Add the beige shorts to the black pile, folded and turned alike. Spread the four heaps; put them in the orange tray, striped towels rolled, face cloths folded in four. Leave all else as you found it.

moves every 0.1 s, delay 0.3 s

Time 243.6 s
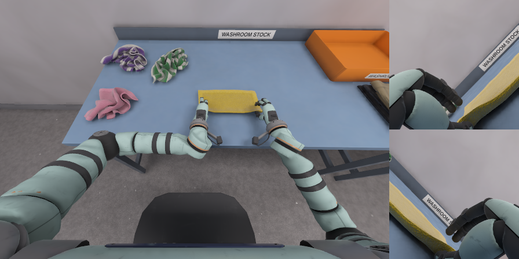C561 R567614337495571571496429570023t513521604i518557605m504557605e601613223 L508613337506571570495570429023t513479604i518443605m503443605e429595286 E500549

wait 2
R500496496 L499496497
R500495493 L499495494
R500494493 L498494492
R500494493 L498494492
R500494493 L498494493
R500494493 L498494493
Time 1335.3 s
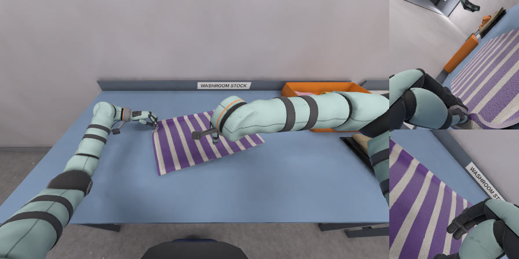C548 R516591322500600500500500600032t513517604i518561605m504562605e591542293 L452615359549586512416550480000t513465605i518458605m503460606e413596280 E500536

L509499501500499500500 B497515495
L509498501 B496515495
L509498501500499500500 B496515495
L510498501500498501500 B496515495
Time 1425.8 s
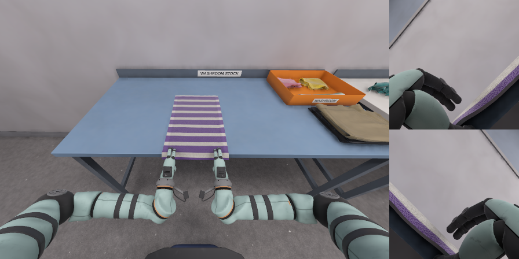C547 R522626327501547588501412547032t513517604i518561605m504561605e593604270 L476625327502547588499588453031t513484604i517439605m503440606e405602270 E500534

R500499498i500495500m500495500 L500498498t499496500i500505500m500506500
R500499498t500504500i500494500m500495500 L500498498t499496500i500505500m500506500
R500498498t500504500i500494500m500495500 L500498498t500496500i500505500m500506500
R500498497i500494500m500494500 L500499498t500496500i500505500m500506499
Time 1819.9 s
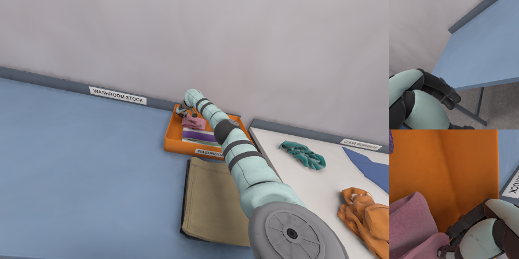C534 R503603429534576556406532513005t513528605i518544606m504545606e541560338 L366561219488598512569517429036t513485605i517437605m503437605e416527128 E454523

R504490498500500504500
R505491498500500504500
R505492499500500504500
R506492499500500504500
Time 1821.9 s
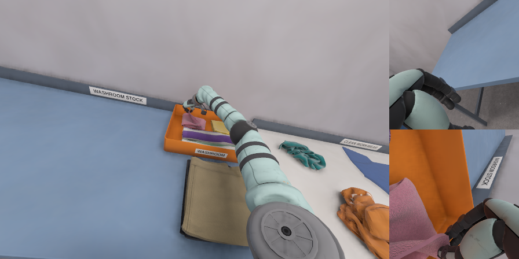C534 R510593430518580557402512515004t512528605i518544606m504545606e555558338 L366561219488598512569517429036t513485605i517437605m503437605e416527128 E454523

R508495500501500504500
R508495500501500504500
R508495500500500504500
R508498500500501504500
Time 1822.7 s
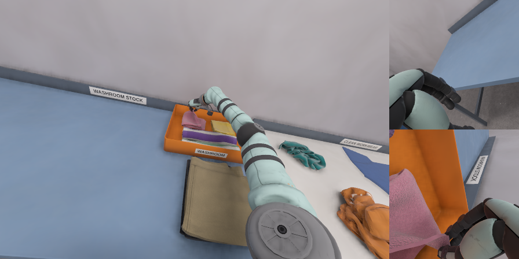C534 R516591432509581558401501515004t512528605i518544606m504545606e561559337 L366561219488598512569517429036t513485605i517437605m503437605e416527128 E454523

R509499500501501505500
R509500501501501504500
R509500501501501504500
R509500500501501505500
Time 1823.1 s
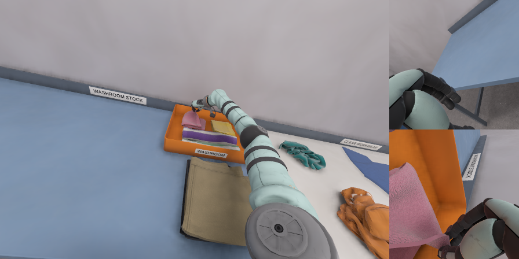C534 R520591432505581559402494517004t512528605i518544606m504546606e564560336 L366561219488598512569517429036t513485605i517437605m503437605e416527128 E454523

R509500500501501504500
R508501501501501503500
R507502500500500503500
R506502500500500503500
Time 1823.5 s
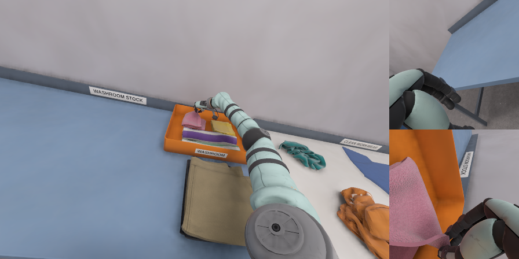C534 R524592433500580560403487518004t512528605i518544606m504546606e567562335 L366561219488598512569517429036t513485605i517437605m503437605e416527128 E454523

R506502500500501504500
R506503500501501504500
R506503500501501503500
R507502500500501503500
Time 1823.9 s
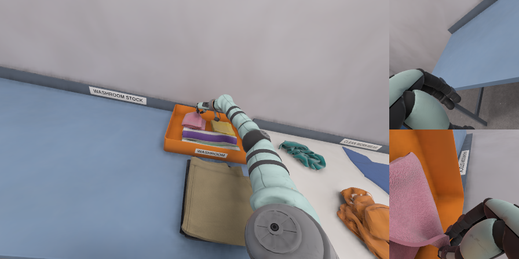C534 R527594434497580560403482519004t512528605i518544606m504546606e568563335 L366561219488598512569517429036t513485605i517437605m503437605e416527128 E454523

R507502500500501503500
R506502499500501503500
R506502499501501503500
R505504499500501503500
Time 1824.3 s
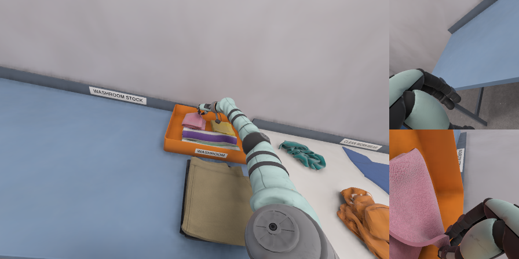C534 R529596435493579560405477520004t512528605i518544606m504546606e568565335 L366561219488598512569517429036t513485605i517437605m503437605e416527128 E454523

R504505500
R503505499500500502500
R503504499500500503500
R504504499500501502500
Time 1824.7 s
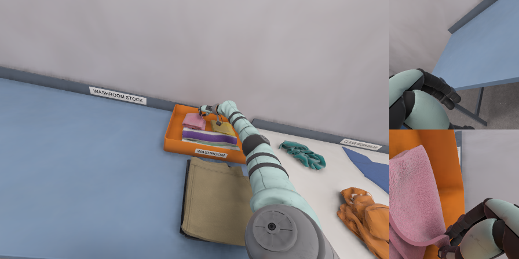C534 R531598435491579560406473521004t512528605i518544606m504546606e569567334 L366561219488598512569517429036t513485605i517437605m503437605e416527128 E454523

R503504499500501502500
R502501498
hold
hold
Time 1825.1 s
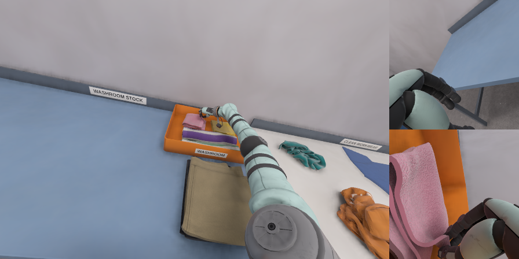C534 R533601436489579560407470522004t512528605i518544606m504546606e568569334 L366561219488598512569517429036t513485605i517437605m503437605e416527128 E454523

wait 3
R500497499
hold
hold
R501501498
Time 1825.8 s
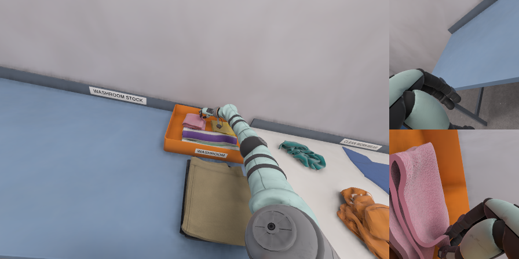C534 R533601436488579560408469522004t512528605i518544606m504546606e568569334 L366561219488598512569517429036t513485605i517437605m503437605e416527128 E454523

R502503498500500501500
R503504498499499502500
R502503498
hold
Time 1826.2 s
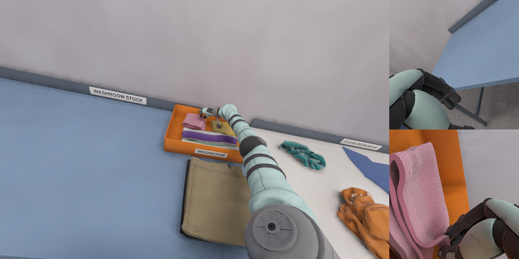C534 R533602436488579560408469522004t512528605i518544606m504546606e567570334 L366561219488598512569517429036t513485605i517437605m503437605e416527128 E454523

R501499497
hold
hold
hold
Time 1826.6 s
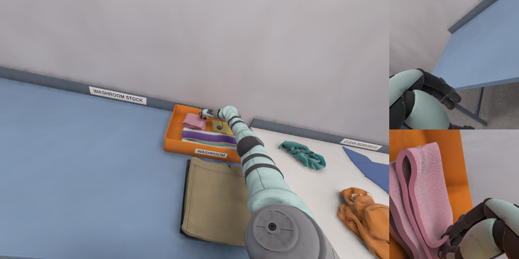C534 R534604436486579559408468522004t512528605i518544606m504546606e565570335 L366561219488598512569517429036t513485605i517437605m503437605e416527128 E454523

R500498499t501499500i500503500m500503499
R501498499t501491500i500513501m499513500
Rt501486500i500518500m500514499
Rt500487500i500518500m500517500
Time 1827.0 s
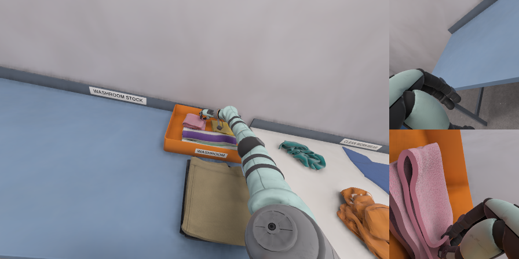C534 R534604436486579559408468522004t512528605i518544606m504546606e566570334 L366561219488598512569517429036t513485605i517437605m503437605e416527128 E454523

hold
hold
hold
Rt500499500
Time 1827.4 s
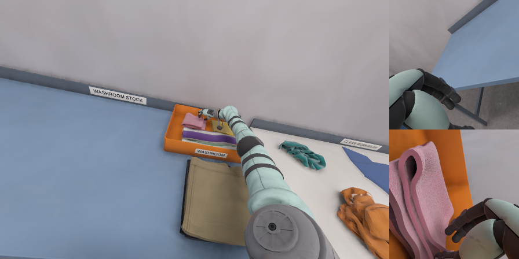C534 R534604436486579559408468522030t513517605i518560606m504559606e565570335 L366561219488598512569517429036t513485605i517437605m503437605e416527128 E454523

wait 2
R501497498
R502497498
R504496498
R505495497
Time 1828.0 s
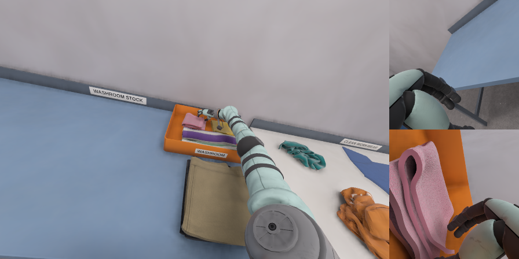C534 R534604436486579559408468522040t512513605i518566606m504566606e565570335 L366561219488598512569517429036t513485605i517437605m503437605e416527128 E454523

R506494497
R507493497
R508490497500500498500
R509487496499500497500
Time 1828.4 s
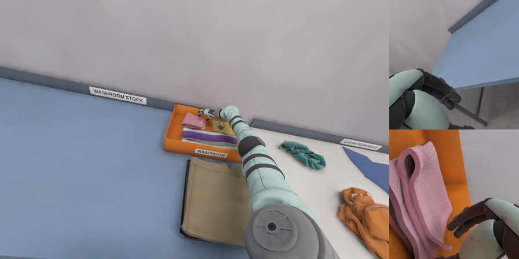C534 R536603436486579559408468522040t512513605i518566606m504566606e566570334 L366561219488598512569517429036t513485605i517437605m503437605e416527128 E454523

R507486494498501497500
R506486493497502497500e512488498
R505486493496503498500
R506484493495503498500
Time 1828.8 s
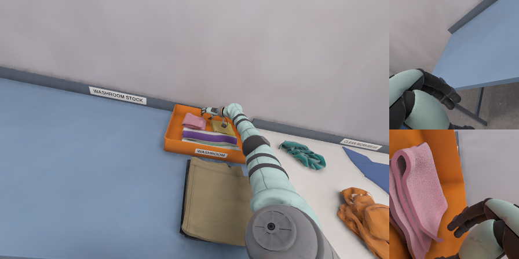C534 R539599435489580559407471522040t512513605i518566606m504566606e569568334 L366561219488598512569517429036t513485605i517437605m503437605e416527128 E454523

R506482489495505498500
R505481485494506499500
R505481482493507500500
R505480482493508500500
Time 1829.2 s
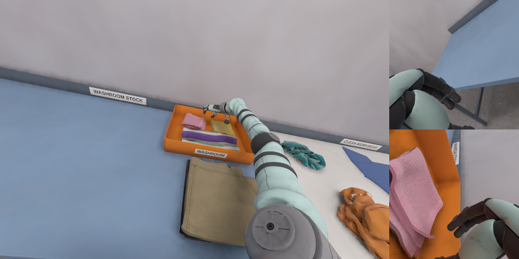C534 R542593432495584553407476529040t512513605i518566606m504566606e575563333 L366561219488598512569517429036t513485605i517437605m503437605e416527128 E454523

R505480482494507500500
R504481483494506500500
R503488489496504500500
hold
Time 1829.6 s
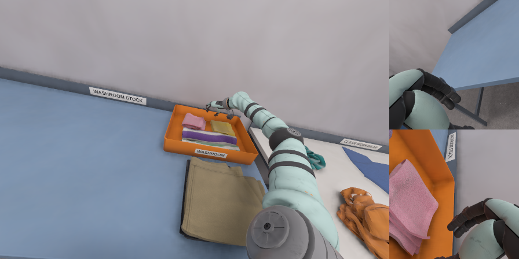C534 R544586425502589545411480541040t512513605i518566606m504566606e584553328 L366561219488598512569517429036t513485605i517437605m503437605e415527128 E454523

hold
hold
hold
R501498498500500500500
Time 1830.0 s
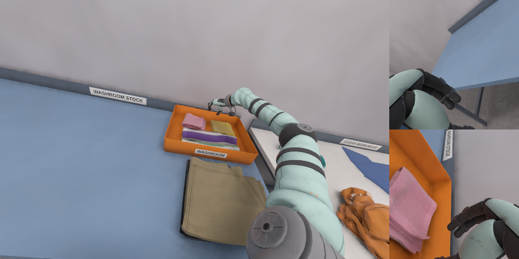C534 R545582422504591541413482547040t512513605i518566606m504566606e588546326 L366561219488598512569517429036t513485605i517437605m503437605e415527128 E454523

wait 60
R496502501501501499500t500506500i499493500m500493500
R492505504502503498500t500512500i499487500m500488500
R490506505503503498500t500512500i500486500m500487500
R490506504503503498500t500512499i500492499m500488499
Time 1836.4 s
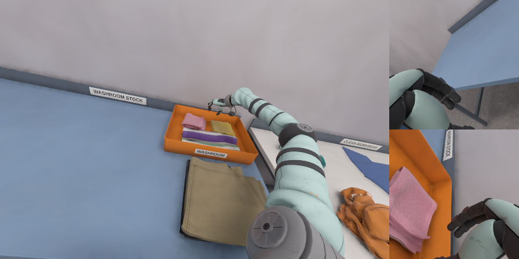C534 R545582422504591541413483547040t512513605i518566606m504566606e588546325 L366561219488598512569517429036t513485605i517437605m503437605e415527128 E454523

R491507504503503498500t500504500i500493499m500493499
R491505504504503498500t500504500
R491506504503503497500t500503500m500498500
R491506504503502498500t501507498i500495498m500497499
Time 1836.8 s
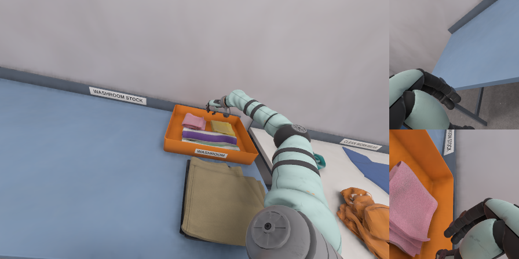C534 R541585424508590544415484550015t512525605i518553606m504553606e585549327 L366561219488598512569517429036t513485605i517437605m503437605e416527128 E454523

R491506505503502498500t500502500i500499500m500499500
R491506505503503498500t501506498i500497499m500499499
R492505504503503498500t501510496i500494498m500497499
R493506504502502498500t500499501i500501501m500501501
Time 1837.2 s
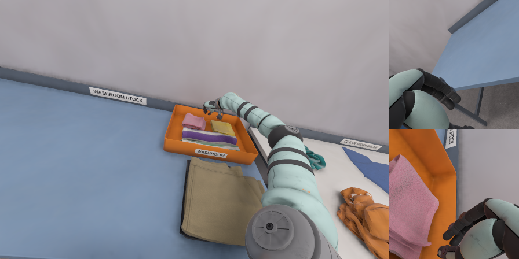C534 R537589427513587547416484552006t513530604i517548605m504548605e583551329 L366561219488598512569517429036t513485605i517437605m503437605e416527128 E454523

R493506505502501498500i500503501
R493506505502501498500m500502501
R494506505502502499500
R493506504502502499500t500499500
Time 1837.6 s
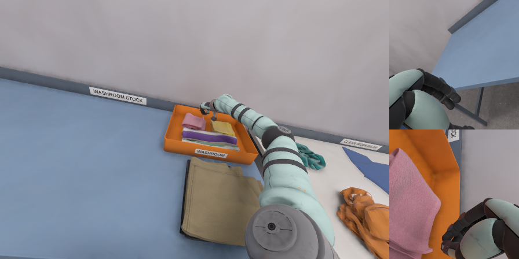C534 R533592429518585550418485555000t513536602i518545604m504546604e579554331 L366561219488598512569517429036t513485605i517437605m503437605e416527128 E454523

R493506504502501498500
R495506505502501498500
R497506504
R501506502
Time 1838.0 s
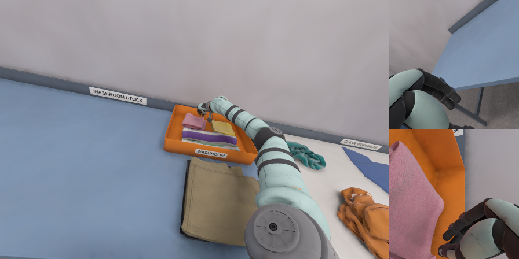C534 R530596432521583551419485557005t513531605i518548605m504548605e575558333 L366561219488598512569517429036t513485605i517437605m503437605e416527128 E454523

R503507501
R503506502
R502503501
hold
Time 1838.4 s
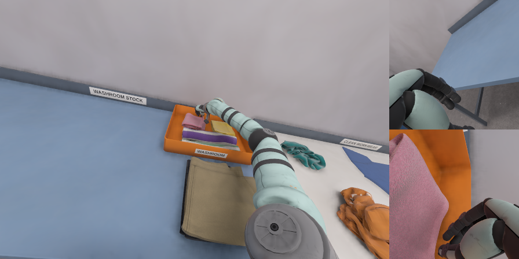C534 R529599434523582553419486557006t513530605i518548605m504548605e572560334 L366561219488598512569517429036t513485605i517437605m503437605e416527128 E454523

hold
hold
R502498499
R503499501
